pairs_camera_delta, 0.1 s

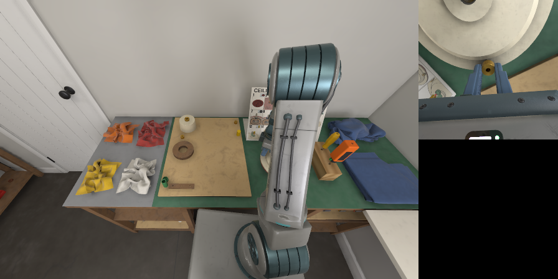R 275 61 771, 0 64 77, -44 69 -57, 20. Base. Camera 716, 0 -64 -77

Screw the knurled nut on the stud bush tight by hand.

position x=+0 y=+0 z=+0 rotation rx=+0.0 ry=+1.3 rz=+1.5 grip=-20 | base forward=+0 left=+0 turn_left=+0.0
